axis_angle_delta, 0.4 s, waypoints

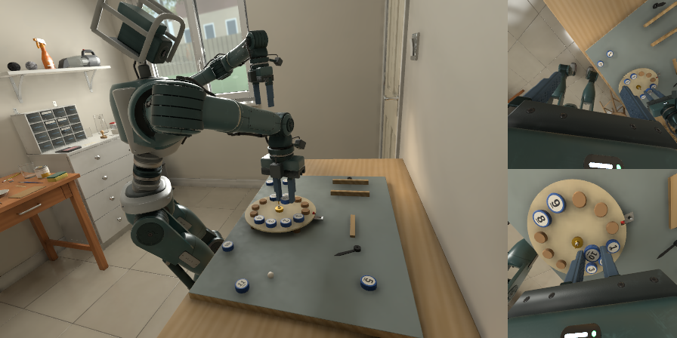R 313 -394 97, -1 0 -100, 61 -79 0, 29. L 410 -76 325, 0 0 -100, 0 -100 0, 110. Base. Camera 29 -1015 453, 29 89 -36, 93 -35 -13

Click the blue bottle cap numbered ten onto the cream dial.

right position: 3.0 2.7 -0.1; rotation: 0.01 0.00 1.00 25.8; gripper: 0.0
left position: 0.0 0.0 0.0
base: 0.0 0.0 0.0
